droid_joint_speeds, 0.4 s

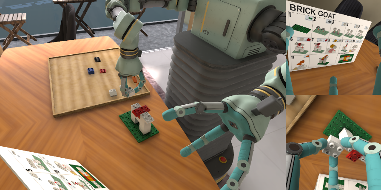R joints 90 14 -91 95 -124 107 126, 479 1 879, 0 1 -100, -20 98 1, 30, tips 0 -20 145, 20 12 146, -21 13 146. L joints -37 97 38 130 -161 54 24, 539 399 1049, 92 -2 -39, 31 -57 76, 142, tips 0 82 147, 71 -41 147, -71 -41 147. Torso joints 289. Base. Camera 718 524 1345, -38 -66 -65, -88 47 4

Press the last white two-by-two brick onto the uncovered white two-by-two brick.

[-0.08, -0.17, -0.01, -0.12, -0.06, -0.03, 0.17, 0.89, 0.000, -0.005, 0.002, 0.000, 0.000, 0.000, 0.003, 0.001, 0.000, 0.00, 0.01, 0.00, 0.00, 0.00, 0.01, 0.01, 0.00, 0.000, 0.000, 0.000, 0.000, 0.000, 0.000, 0.000, 0.000, 0.000, 0.000, 0.000, 0.000, 0.000]
